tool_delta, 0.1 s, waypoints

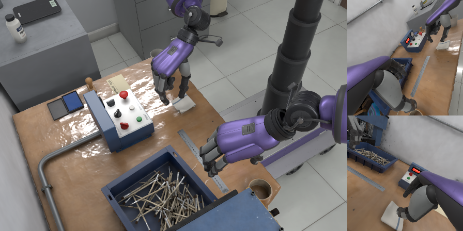R -54 1061 922, 0 97 -24, -82 -14 -56, 30, tips 26 42 218, 27 120 219, 11 77 130, -17 71 115, -37 69 104. L 152 972 563, 0 100 0, 100 0 -9, 112, tips 26 -13 218, 37 -151 219, 7 -151 219, -22 -152 213, -48 -156 191. Camera 1129, -4 79 61, 100 5 0

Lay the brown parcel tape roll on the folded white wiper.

R480511456506494491507t501496499i500506500m499500499r500500499l501500500 L500500500500500500499t500501500i500500500m500500500r500500500l500500500
